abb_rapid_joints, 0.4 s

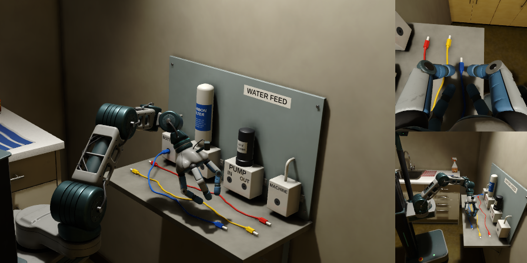R joints 98 -104 42 71 80 52 174, 427 -352 945, -15 -62 -77, -55 70 -45, 39, tips 0 -29 157, 29 0 157, 0 29 158, -30 0 157. Torso joints 522. Base. Camera -915 -981 1698, 84 42 -34, 46 -89 4
MoveAbsJ [97.9,-104.2,42.3,71.4,79.7,52.4,173.6], vmax, fine, tool0;
g_MoveTo 38.9;
Set_thumb [0.0,-28.8,157.4];
Set_index [28.6,0.0,157.5];
Set_middle [0.0,29.1,157.7];
Set_ring [-29.5,0.0,157.4];
Set_torso [522.4];
Set_base [0.0,0.0,0.0];

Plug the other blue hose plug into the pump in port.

MoveAbsJ [104.3,-107.5,47.9,66.2,77.1,51.2,173.7], vmax, fine, tool0;
g_MoveTo 39.3;
Set_thumb [0.0,-29.0,157.5];
Set_index [29.0,0.0,157.6];
Set_middle [0.0,29.0,157.8];
Set_ring [-30.2,0.0,157.3];
